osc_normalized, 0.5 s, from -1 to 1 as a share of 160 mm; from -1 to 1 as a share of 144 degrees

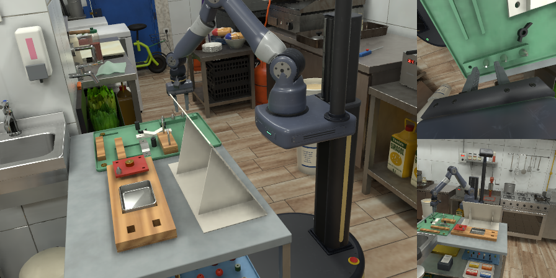R 409 -331 924, 0 0 -100, 100 -1 0, 36. Base. Camera 713 1295 1556, -22 -87 -43, -95 28 -8

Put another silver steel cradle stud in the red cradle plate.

[-0.002, 0.003, -0.073, 0.000, 0.000, 0.003, 0.45, 0.000, 0.000, 0.000]
